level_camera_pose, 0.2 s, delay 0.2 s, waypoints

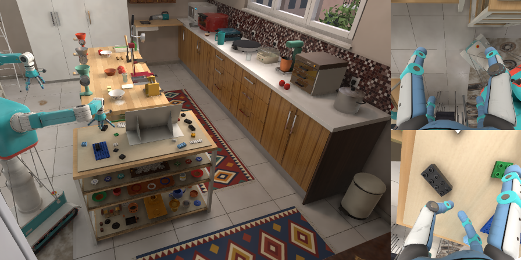R -678 1131 1672, -6 100 0, 2 0 -100, 15, tips 0 -14 123, 96 0 109, 0 14 123, -96 0 109. L -1179 876 1829, 0 100 0, 91 0 -41, 126, tips 0 73 123, 73 0 123, 0 -73 123, -73 0 123. Base. Camera 1202, 2 56 83, 100 -4 0
R330783668494600500502500400015t500500500i500500500m500500500r500500500 L205719707500600500591500459126t500500500i500500500m500500500r500500500 B500500500

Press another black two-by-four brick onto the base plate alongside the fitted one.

R329783681499600501488501401014m500500501
